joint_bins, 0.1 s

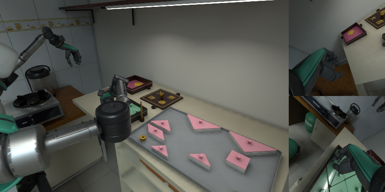R joints 101 19 -92 76 117 -61 -48, 527 70 46, -1 0 -100, -13 99 0, 5, tips 15 36 124, 24 55 125, 6 56 125, -10 42 57, -22 42 52. L joints 78 72 -30 99 69 -94 25, 533 425 244, 1 -1 -100, -99 -16 -1, 36, tips 15 -22 125, 21 -72 126, 4 -73 125, -12 -73 122, -27 -75 109. Torso joints 185. Base. Camera 156 -640 529, 60 66 -46, 73 -68 -3

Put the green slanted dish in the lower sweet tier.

127 128 128 127 129 128 127 0 128 128 128 128 128 128 128 128 128 128 128 128 128 128 128 128 128 128 128 128 128 128 95 128 128 128 128 128 128 128 128 128 128 128 128 128 128 128 128 128 128 128
